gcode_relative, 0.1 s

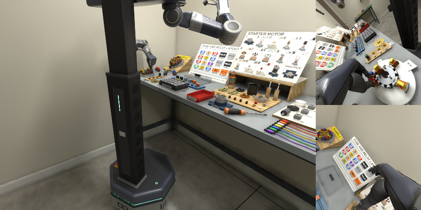R 462 -372 1237, 0 0 -100, 100 0 0, 96, tips 15 -12 123, 21 106 124, 4 106 125, -13 107 122, -28 104 102. L 528 222 925, -3 -5 -100, 37 93 -6, 0, tips 15 -37 125, 16 -56 126, 7 -45 62, -10 -43 55, -22 -42 51. Base. Camera -862 -655 1267, 79 46 -40, 50 -87 -1

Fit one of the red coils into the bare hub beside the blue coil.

T2 G91 G1 X0.5 Y-0.2 Z-2.3
